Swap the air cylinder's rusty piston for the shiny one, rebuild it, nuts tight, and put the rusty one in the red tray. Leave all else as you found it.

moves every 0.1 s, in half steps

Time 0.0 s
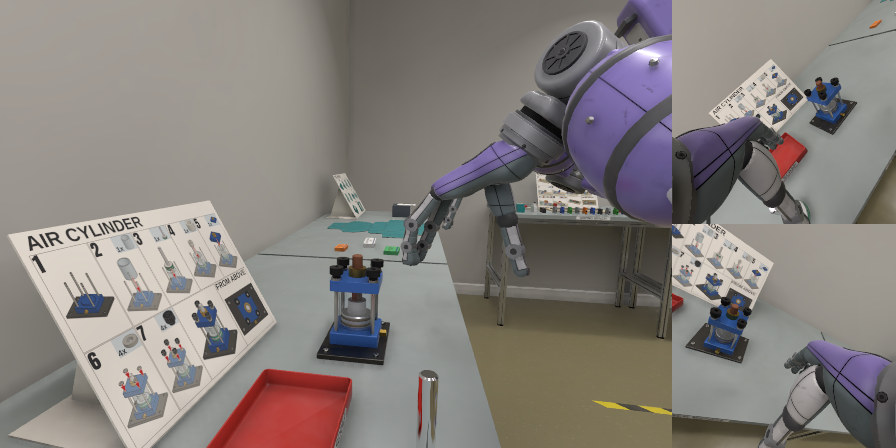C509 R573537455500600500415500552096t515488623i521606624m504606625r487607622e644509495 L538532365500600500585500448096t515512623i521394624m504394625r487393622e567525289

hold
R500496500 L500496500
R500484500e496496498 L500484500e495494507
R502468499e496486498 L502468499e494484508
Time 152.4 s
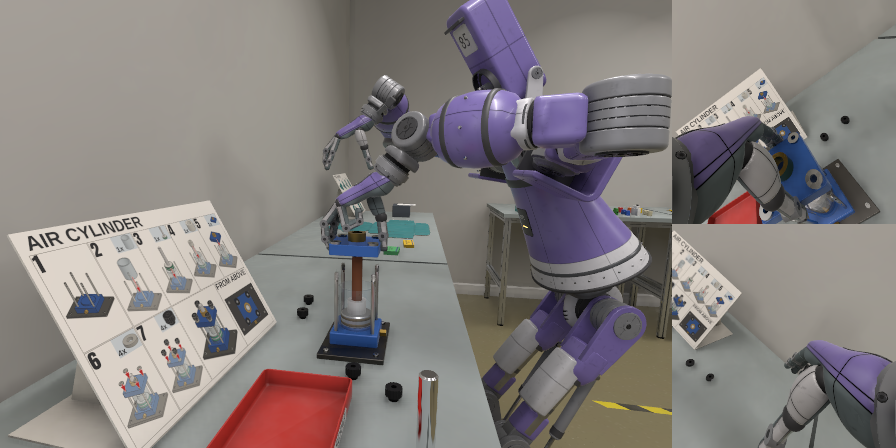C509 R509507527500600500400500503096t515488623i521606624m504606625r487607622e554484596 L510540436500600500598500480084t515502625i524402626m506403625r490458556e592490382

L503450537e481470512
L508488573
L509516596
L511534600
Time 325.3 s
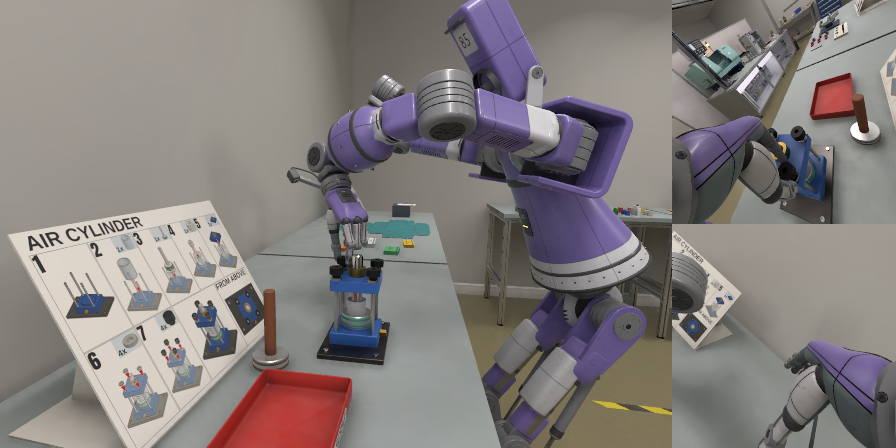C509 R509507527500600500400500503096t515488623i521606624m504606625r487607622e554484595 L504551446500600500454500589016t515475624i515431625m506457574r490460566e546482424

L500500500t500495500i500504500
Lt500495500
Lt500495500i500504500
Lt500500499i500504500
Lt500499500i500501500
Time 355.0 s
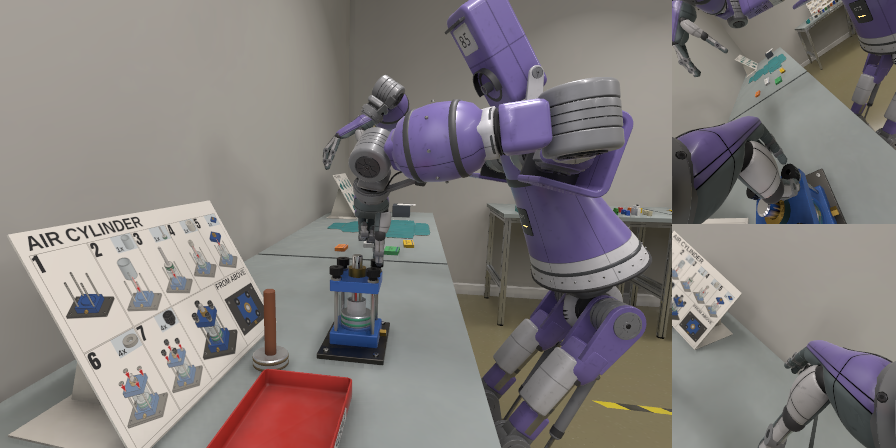C509 R509507527500600500400500503096t515488623i521606624m504606625r487607622e554483596 L520550443500600500495500400016t519474624i515432625m507455564r489457557e580491387

L500458500t497501500m500502507r501503507
L502460499m499500506r500501506
L500468500m499499504
L500482500m500500502r500500502
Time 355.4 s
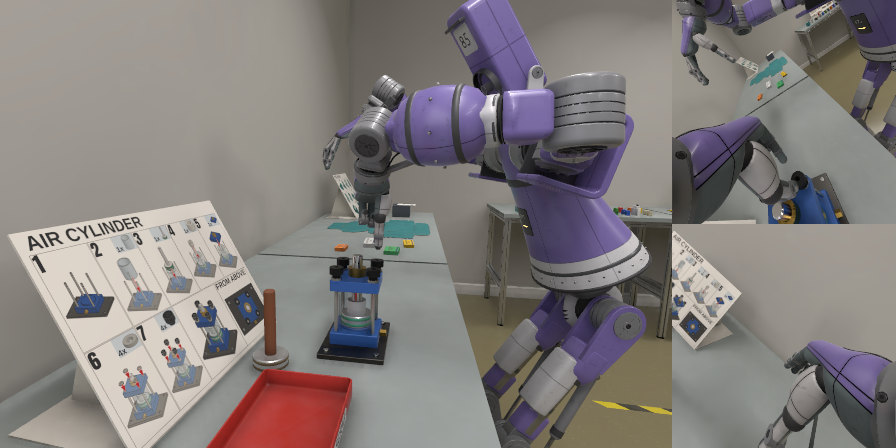C509 R509507527500600500400500503096t515488623i521606624m504606625r487607622e554483596 L521542443500600500494500400017t516475624i515431625m506457572r490459564e581489386

Lm500500502
L500498500r500500501
Lr500500501
L500500500
Lt499503501i500496501m500500503
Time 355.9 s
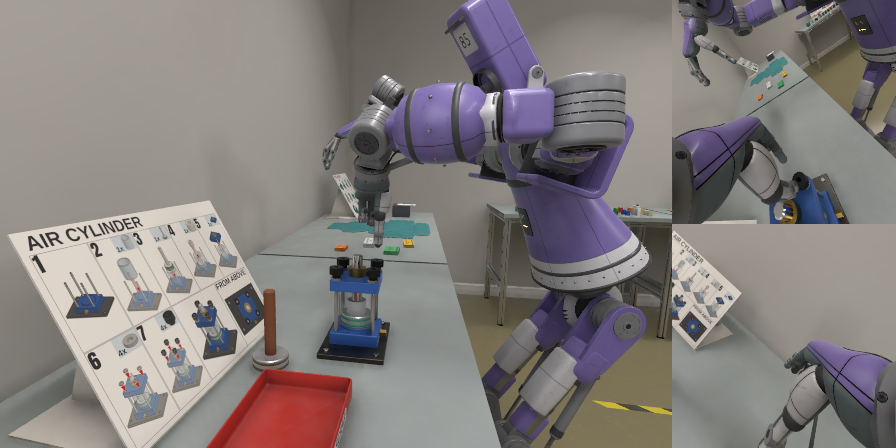C509 R509507527500600500400500503096t515488623i521606624m504606625r487607622e554483596 L521541443500600500494500400017t516475624i515431625m506457574r490460566e581489386

Lt499513502i500485502m499497518
Lt499525501i503476501m498483538
Lt500530498i507472498m499452545
Lt500523497i506480497m499442530
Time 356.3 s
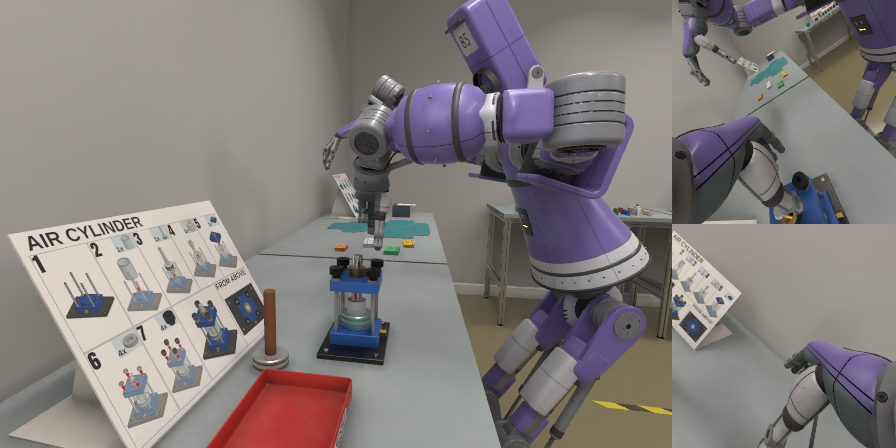C509 R509507527500600500400500503096t515488623i521606624m504606625r487607622e554483596 L521541443500600500494500400063t515499625i518405626m504437615r490460566e581489386

Li505489498m502460510
Lm502481500
hold
hold
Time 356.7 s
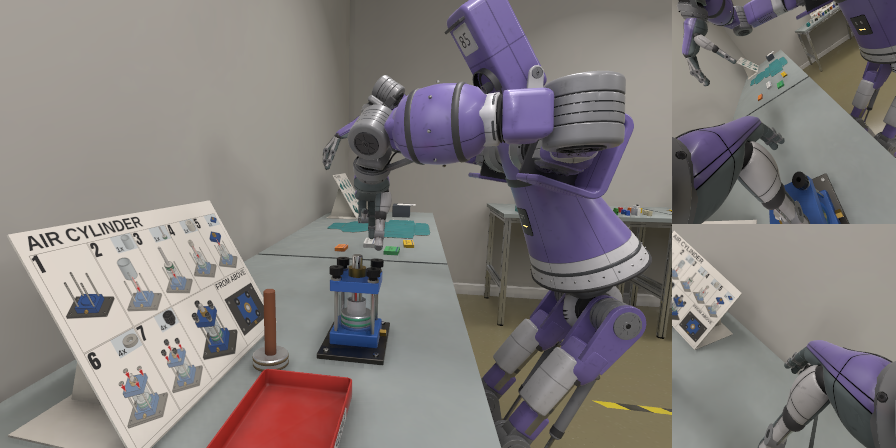C509 R509507527500600500400500503096t515488623i521606624m504606625r487607622e554483596 L521541443500600500494500400096t515512623i523394624m506395626r490460566e581489386

L489502494500488500500t500494502i500502501m500501500
L476504484500474500500t500488501i500507501m500507500
L455508473500450500500t500485501i500512501m500512500
L437510462500430500500i500510500m500512500
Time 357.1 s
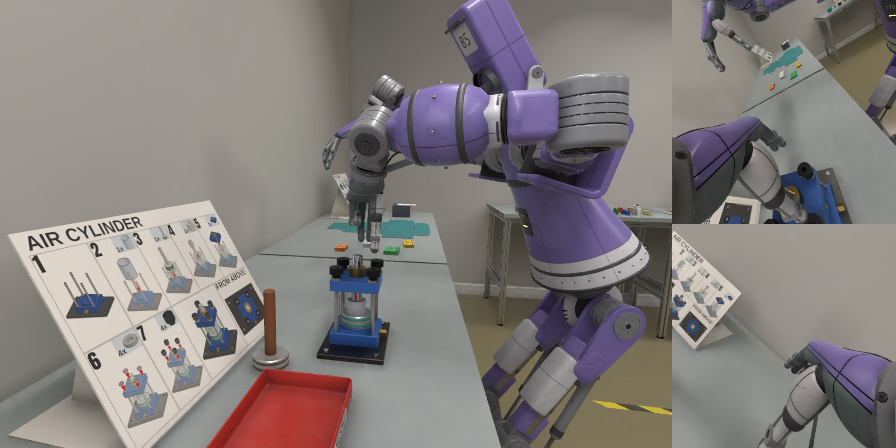C509 R509507528500600500400500503096t515488623i521606624m504606625r487607622e554483596 L515542439500600500515500401083t515500625i523403627m506402625r490460566e582489386

L426512456500418500500t500490500i501506499m500512500e510496494
L418514449498410501500t500488500i501507499m500512500e502494499
L417514448498408501500t500487500i500510500m500512500e494492502
L415514449498406501500t500496500i500511500m500511500e485488510
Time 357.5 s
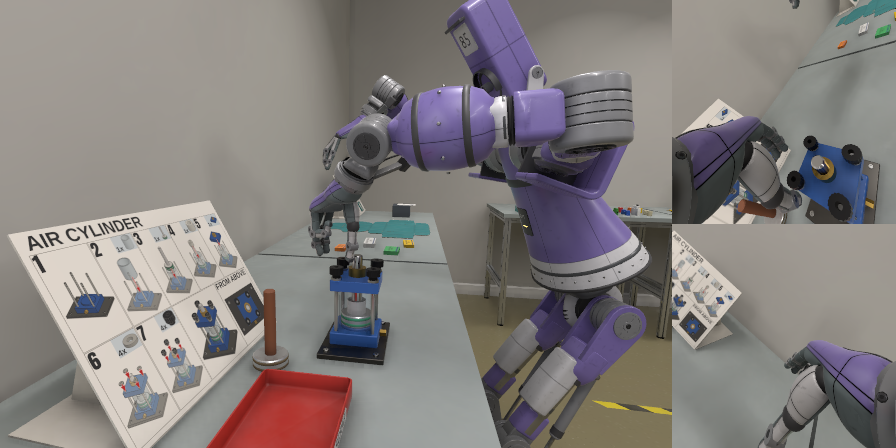C509 R509507528500600500400500503096t515488623i521606624m504606625r487607622e554483596 L498545429501600500572499430055t515486625i524414626m506418626r490460566e582489386

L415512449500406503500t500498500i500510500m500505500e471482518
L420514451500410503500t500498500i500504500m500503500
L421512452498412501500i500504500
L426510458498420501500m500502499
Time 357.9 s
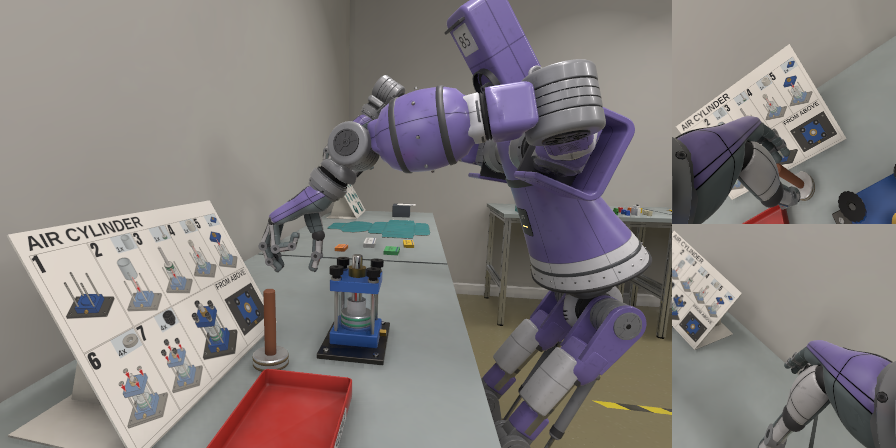C509 R509507527500600500400500503096t515488623i521606624m504606625r487607622e554484596 L483548419501600501599499483045t515483625i524423626m506424625r490460566e574485391

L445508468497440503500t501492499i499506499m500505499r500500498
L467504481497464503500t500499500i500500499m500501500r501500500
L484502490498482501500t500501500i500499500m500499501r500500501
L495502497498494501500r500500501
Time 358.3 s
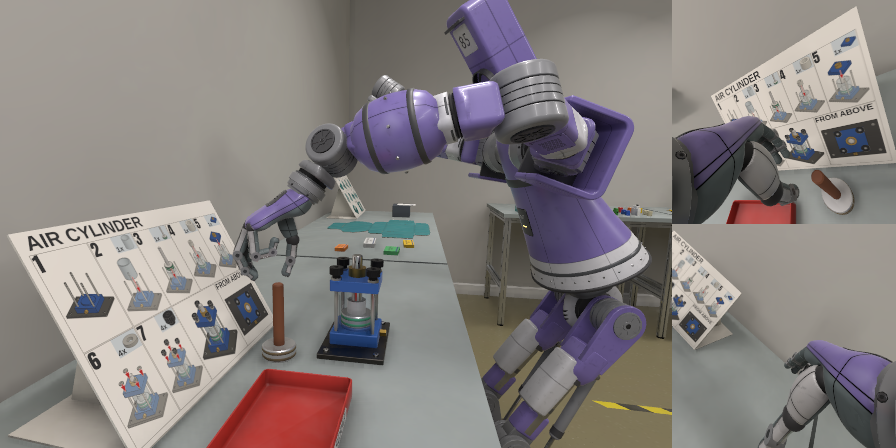C509 R509507528500600500400500503096t515488623i521606624m504606625r487607622e554484596 L473549413501600501598499522038t515479624i523426625m506426625r490460566e567484396

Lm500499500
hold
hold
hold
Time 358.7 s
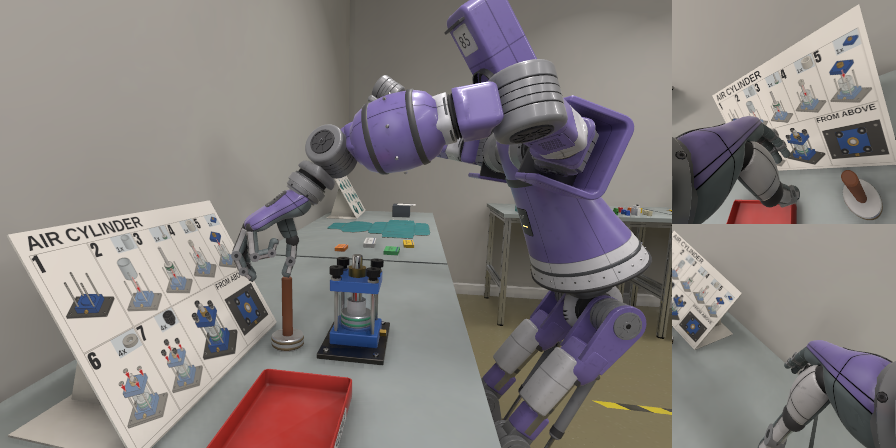C509 R509507527500600500400500503096t515488623i521606624m504606625r487607622e554484596 L472549413500600500597500523042t515481625i524425625m506425625r490460566e566484397

hold
L503500513500494500500
L508500530500486500500
L515500553500476500500
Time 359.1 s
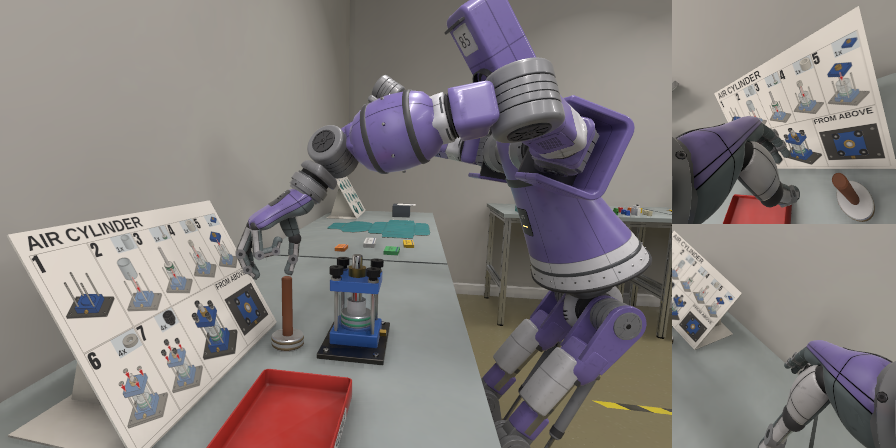C509 R509507527500600500400500503096t515488623i521606624m504606625r487607622e554484596 L473549417500600500595500530042t515481625i524425625m506425625r490460566e566483397

L518500566500468500500
L513500558500472500500
L509500540500480500500
L506500519
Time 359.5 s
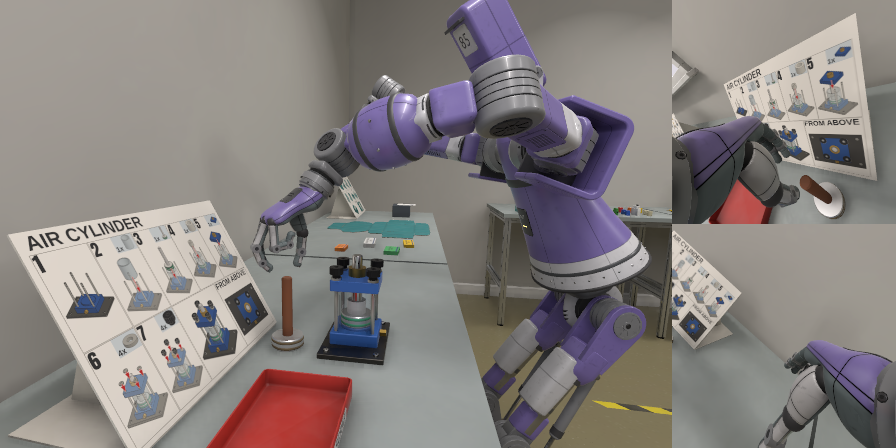C509 R509507528500600500400500503096t515488623i521606624m504606625r487607622e554484596 L476549428499600500589500546042t515481625i524425625m506425625r490460566e562481401

hold
L500500500
hold
hold
L500500500500498500500
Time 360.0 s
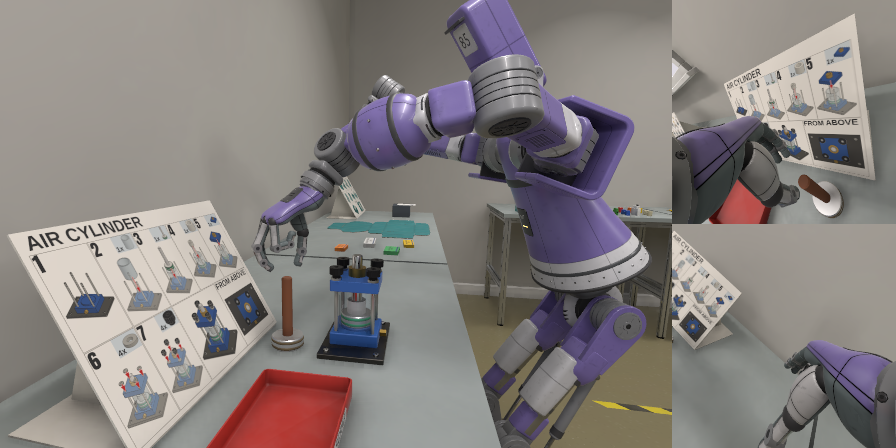C509 R509507527500600500400500503096t515488623i521606624m504606625r487607622e554484596 L476549428500600500588500547042t515481625i524425625m506425625r490460566e561481402

hold
hold
L502510506
L505522514
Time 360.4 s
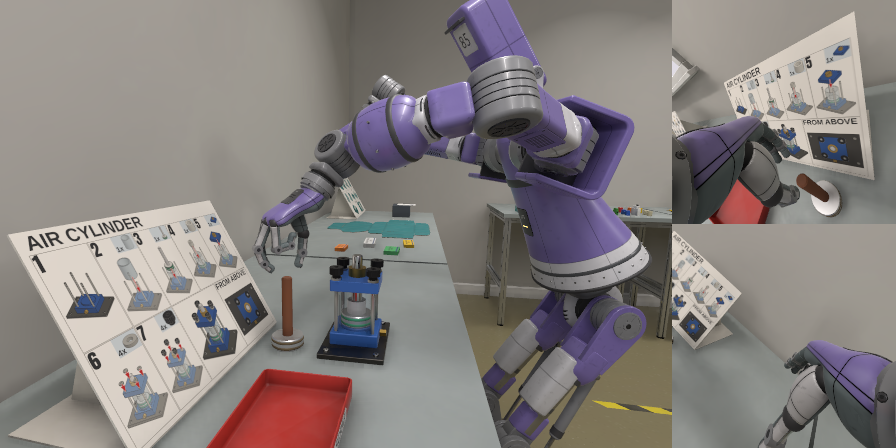C509 R509507527500600500400500503096t515488623i521606624m504606625r487607622e554484596 L477551429500600500588500548042t515481625i524425625m506425625r490460566e561482402

L503536516
L503544513
L502542506
L500530503
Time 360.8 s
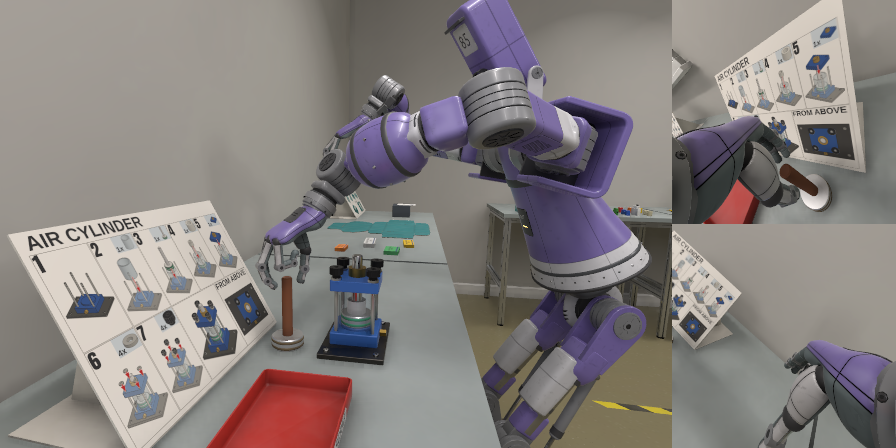C509 R509507527500600500400500503096t515488623i521606624m504606625r487607622e554484596 L477559431500600500588500548042t515481625i524425625m506425625r490460566e559485403

L500516500
hold
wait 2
Lt500494500i500506500m500506500
Lt500488500i500511500m500511500
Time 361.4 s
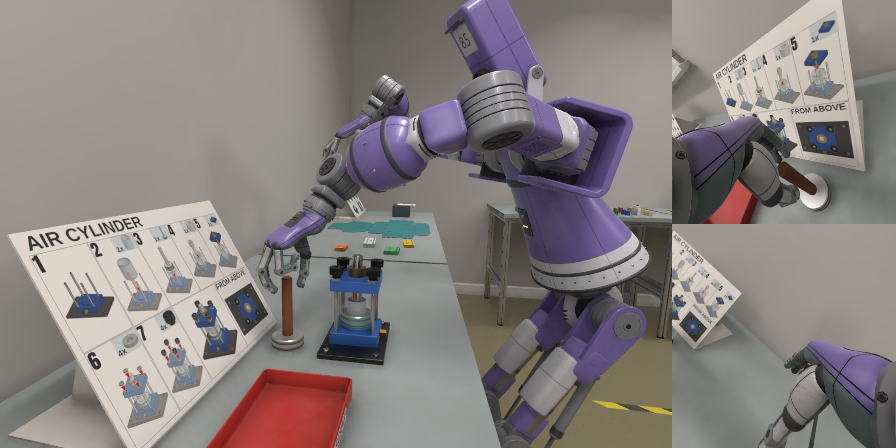C509 R509507527500600500400500503096t515488623i521606624m504606625r487607622e554484596 L477560432500600500588500548041t515481625i524425625m506425625r490460566e559486403

Lt500488500i500512500m500512500
Lt500488500i500512500m500512500
Lt500497499i500502499m500502499
Lt501492497i499502498m500501498r500500498
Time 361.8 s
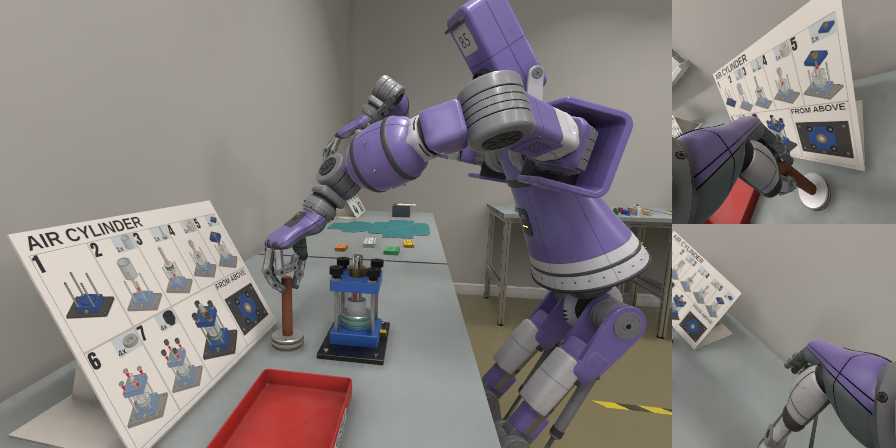C509 R509507528500600500400500503096t515488623i521606624m504606625r487607622e554484596 L477560432500600500588500548015t515469625i524439626m506439626r490460566e559486403

Lt502485494i499505497m500504497r500500497
Lt502482493i499508497m500507496r500500497
Lr500500497
Li498510497m499508497r500500497
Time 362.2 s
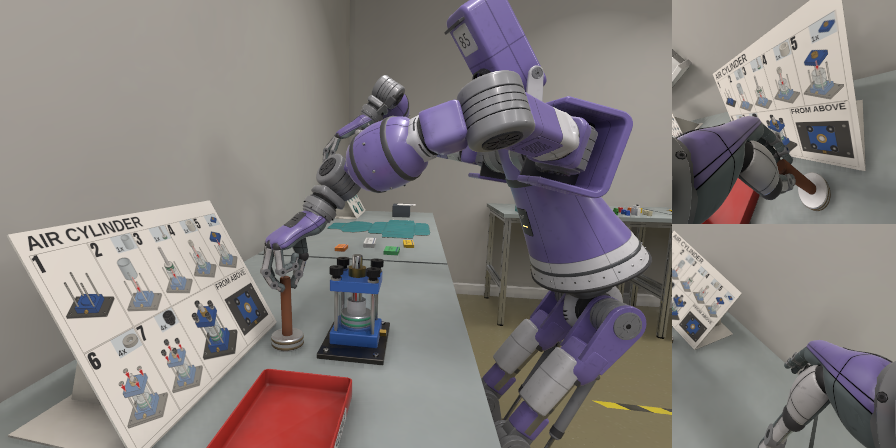C509 R509507527500600500400500503096t515488623i521606624m504606625r487607622e554484596 L477561431500600500588500548012t516466623i524439624m507439624r490460563e559486403

Lr500500497
Lr500500497
L500500500t501483494r500499497
L500492500
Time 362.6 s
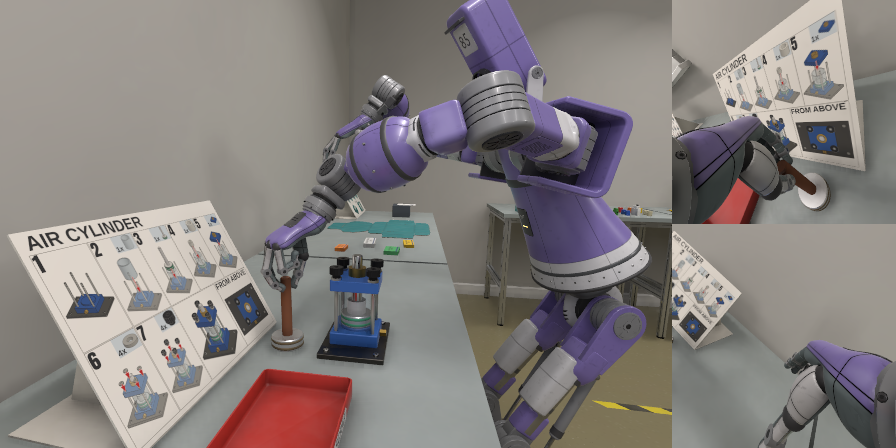C509 R509507527500600500400500503096t515488623i521606624m504606625r487607622e554484596 L477561432500600500588500548012t515467623i523439624m506440624r490459558e559486403

L500480500e501484502
L499460490i499509497r500499498
L502440472
L506442444
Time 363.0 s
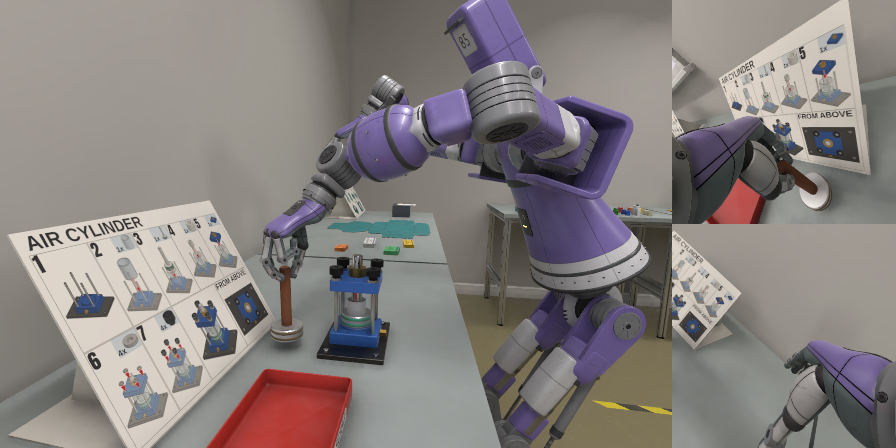C509 R509507528500600500400500503096t515488623i521606624m504606625r487607622e554484596 L477553429500600500588500548012t515466623i524439625m506440624r490458556e561483402

L510466417i498510497m500508497r500499499
L511488403
L511496400
L511494400
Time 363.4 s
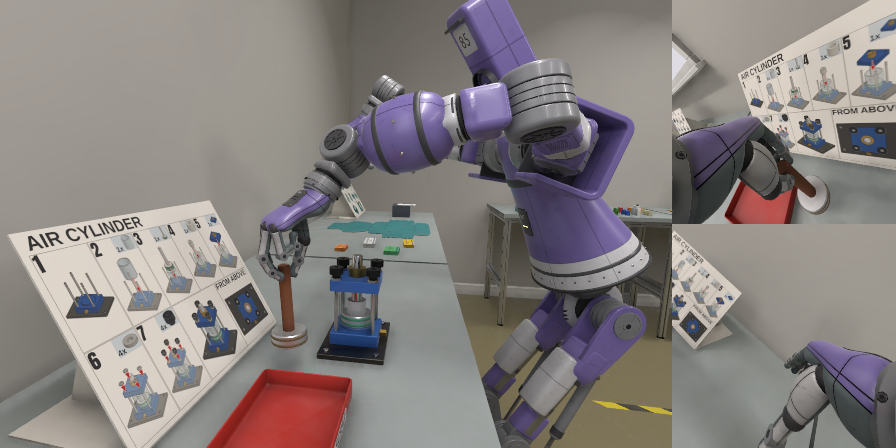C509 R509507527500600500400500503096t515488623i521606624m504606625r487607622e554484596 L480549408500600500588500548012t515466623i524440625m506440624r490457555e571485393

L511494400
L511496397
L512498402
L512496402499500498500
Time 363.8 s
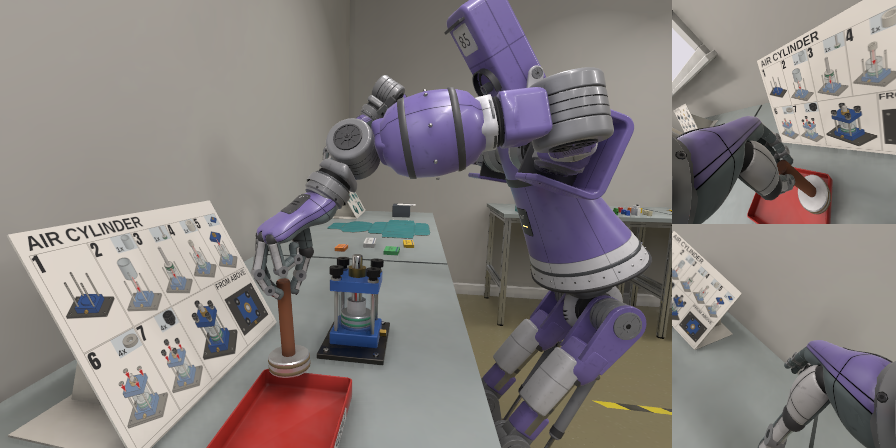C509 R509507527500600500400500503096t515488623i521606624m504606625r487607622e554484596 L482549389500600500588500548012t515466623i524440625m506440624r490457555e578488388

L509494407
L508496424
L506496447
L503496473
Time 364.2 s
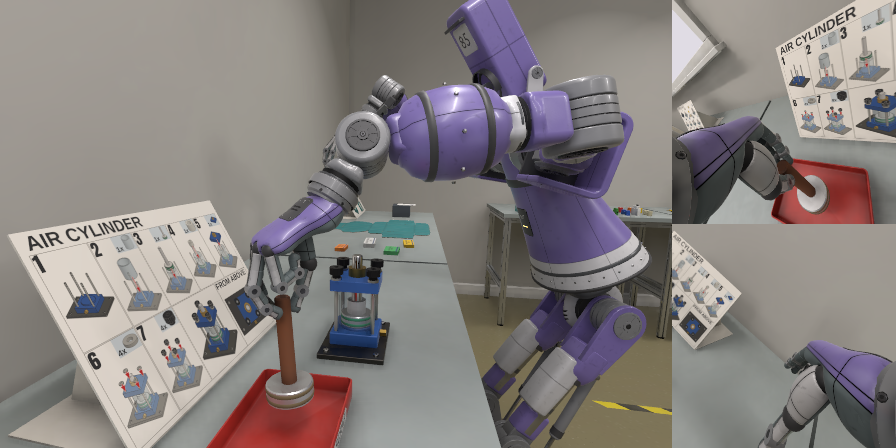C509 R509507527500600500400500503096t515488623i521606624m504606625r487607622e554484596 L484548370501600500588499547012t515466623i524440625m506440624r490457555e580490387

L501496492
hold
hold
hold
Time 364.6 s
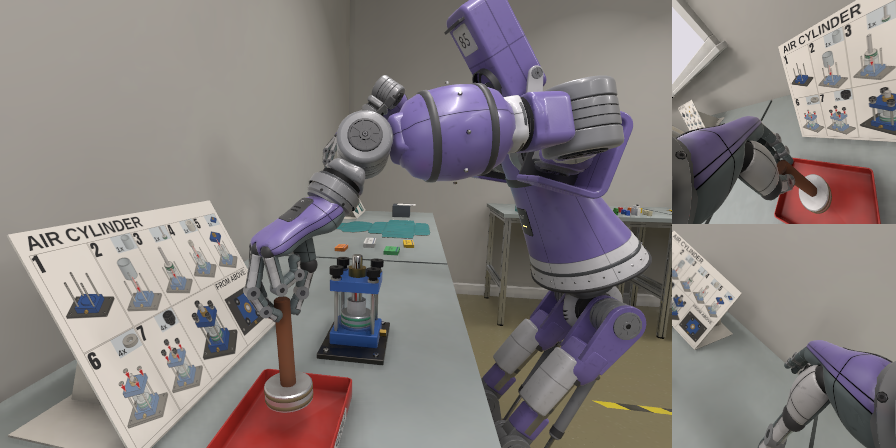C509 R509507527500600500400500503096t515488623i521606624m504606625r487607622e554484596 L484548368501600500588500548012t515466623i524440625m506440624r490457555e580490387

hold
hold
hold
L503506500e500494500
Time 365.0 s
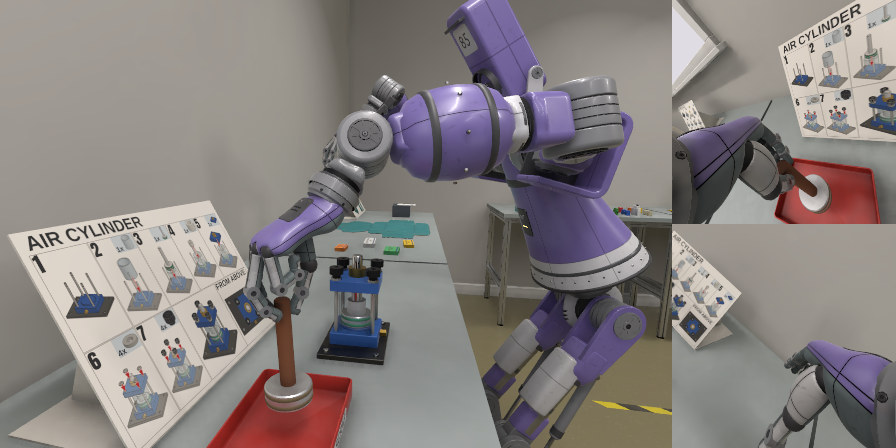C509 R509507527500600500400500503096t515488623i521606624m504606625r487607622e554484596 L484548368501600500588500548012t515466623i524440625m506440624r490457555e580490387

L503518500
L503530500t502483495m500509496
L503540500
L501534502
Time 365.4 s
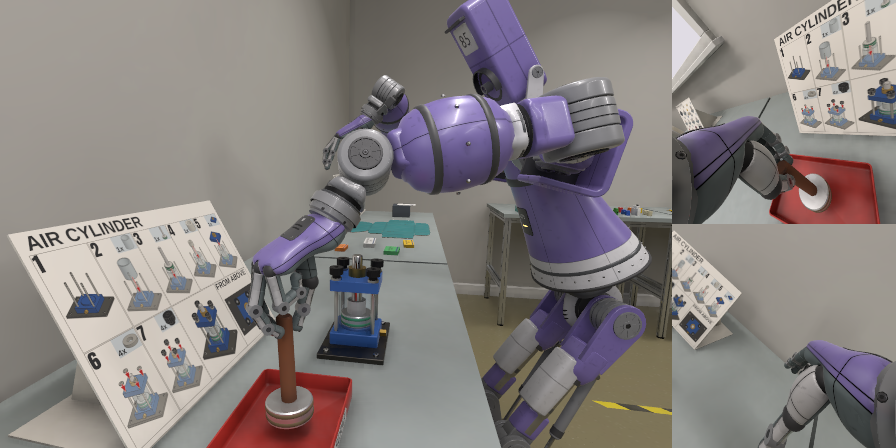C509 R509507527500600500400500503096t515488623i521606624m504606625r487607622e554483596 L485555368501600500588500548012t515467624i524440625m506441624r490457555e579491387

L501524502
L500514500
L500508500
hold
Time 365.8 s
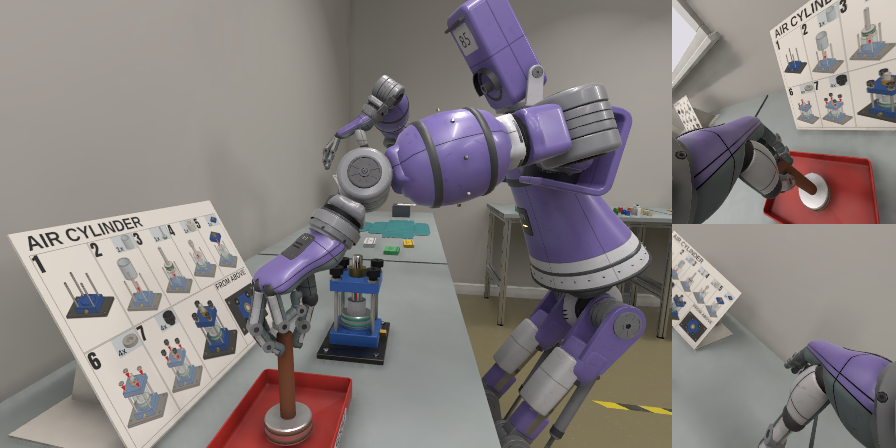C509 R509507527500600500400500503096t515488623i521606624m504606625r487607622e554483596 L485559368501600500588500548012t515467624i524440625m506441624r490457555e579493387

hold
hold
L500502500500498500500t501486495i498507497m500506497
Lt500495499i499502499m500502499
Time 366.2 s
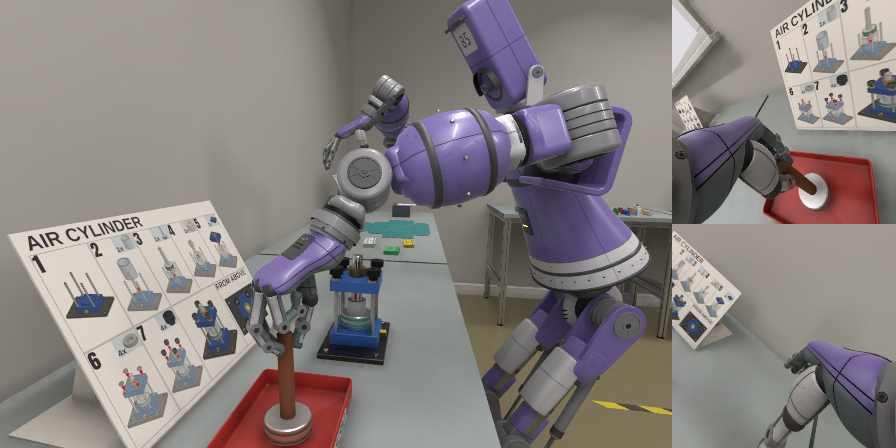C509 R509507527500600500400500503096t515488623i521606624m504606625r487607622e554483596 L484559369500600500588500548012t515467624i523440625m506441624r490457555e579493387

L500502500500502500500t500501500i500499500m500499500
L502502499500504500500t500501500i500499500m500499500
L502502499500500500500t500501500i500498500m500498500
L500500500500496500500t500501500i500497500m500497500
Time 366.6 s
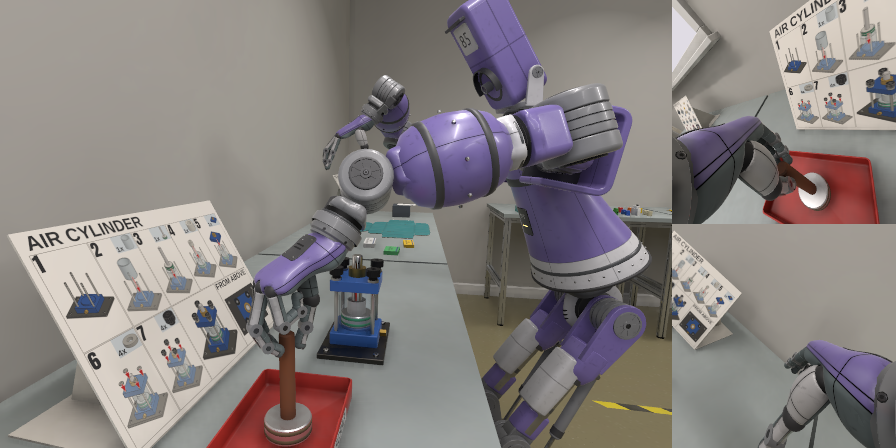C509 R509507527500600500400500503096t515488623i521606624m504606625r487607622e554483596 L485560368500600500588500547016t514470624i523438625m506439624r490457555e579493387

L498490501500498500500t500505499i500494500m500494500r500501502
L498478501500502500500t501512500i500489501m500488501r500501505
L502456499t501516500i500485501m500484501r500503506
L504436502t500516500i500484500m500484501r500502506
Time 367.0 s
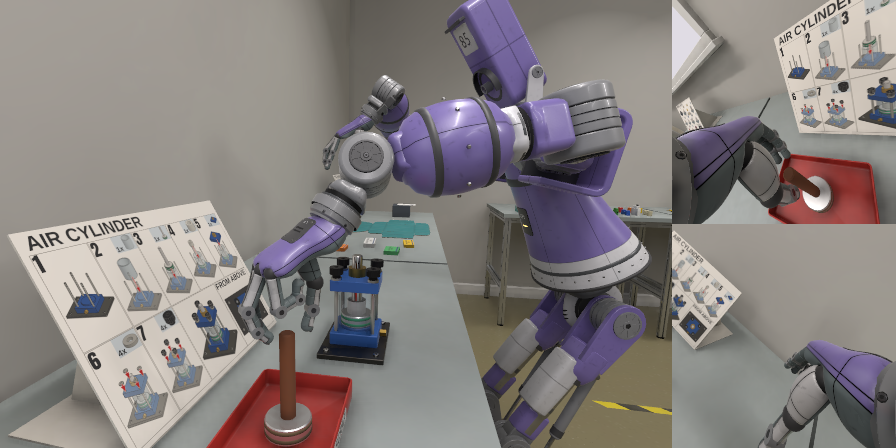C509 R509507527500600500400500503096t515488623i521606624m504606625r487607622e554483596 L485552369500600500588500548046t515484624i524423626m506423625r490460561e580492387

L518428514t500510500r500501505
Re499500498 L531430526r500500504e538480485
L536434529t500501500
L536446529
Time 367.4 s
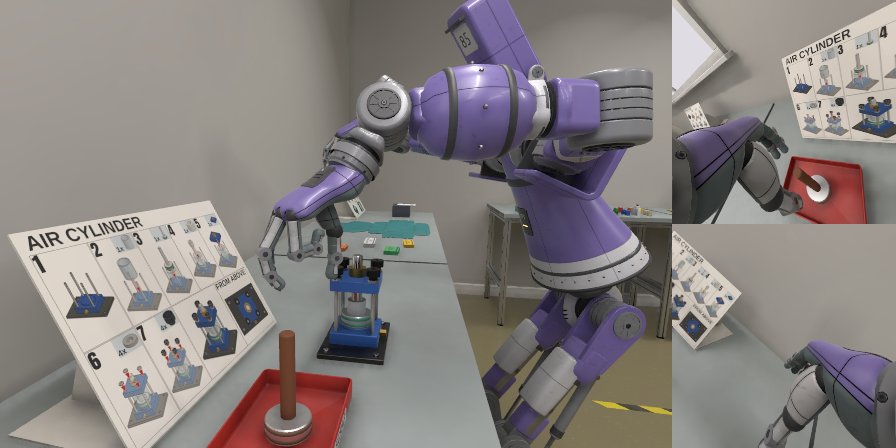C509 R509507527500600500400500503096t515488623i521606624m504606625r487607622e554483596 L490539373500600499588501548060t515491624i524416625m506416625r490460565e587488384

L527464522
L515476514m500499500
L507490508
hold
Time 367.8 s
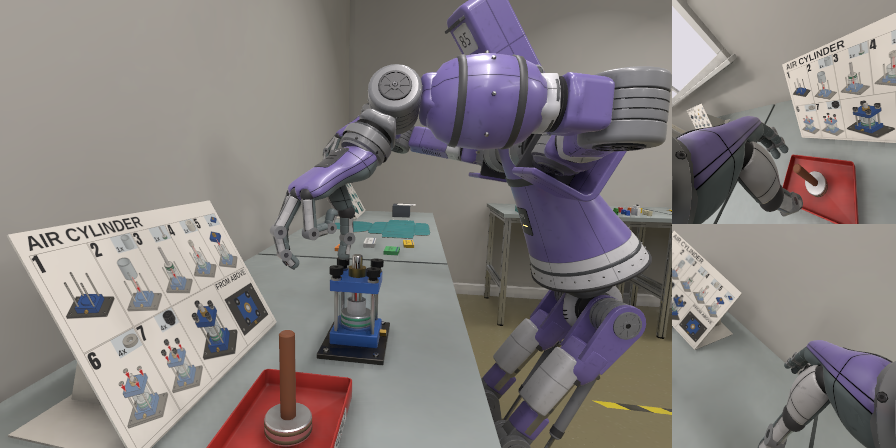C509 R509507527500600500400500503096t515488623i521606624m504606625r487607622e554483596 L494533377500600500588500548060t515491624i524416625m506416625r490460566e591488382

L500500500
hold
hold
hold
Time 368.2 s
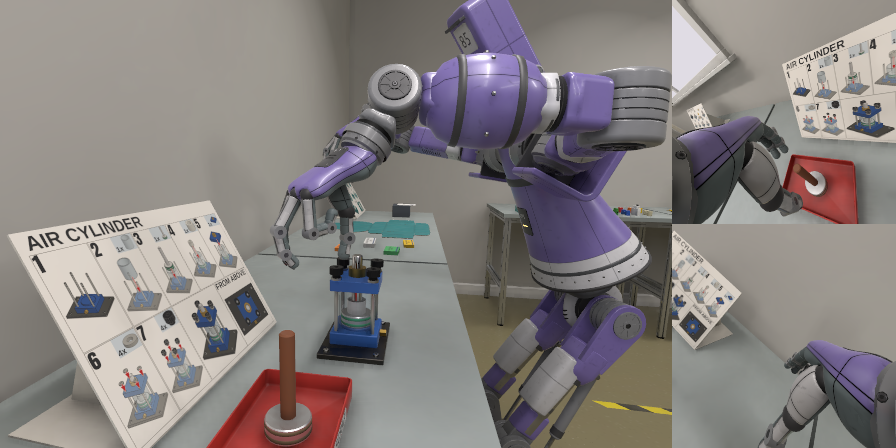C509 R509507527500600500400500503096t515488623i521606624m504606625r487607622e554483596 L494533377500600500588500548060t515491624i524416625m506416625r490460566e591488382

hold
hold
hold
hold
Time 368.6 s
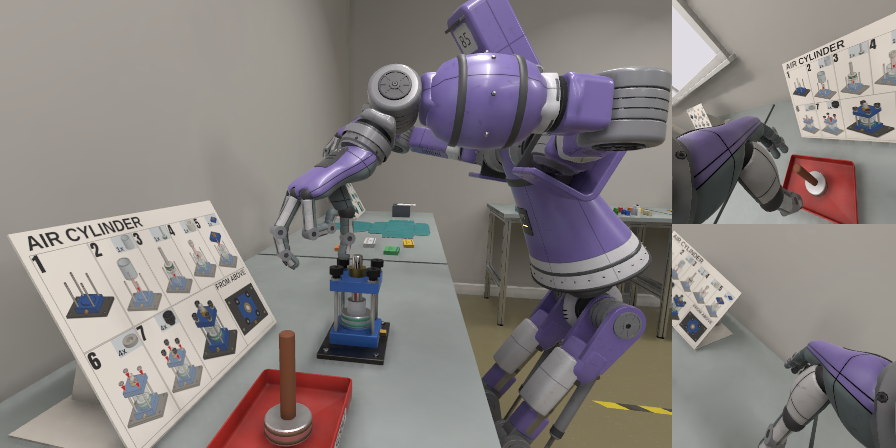C509 R509507527500600500400500503096t515488623i521606624m504606625r487607622e554483596 L494533377500600500588500548060t515491624i524416625m506416625r490460566e591488382

done
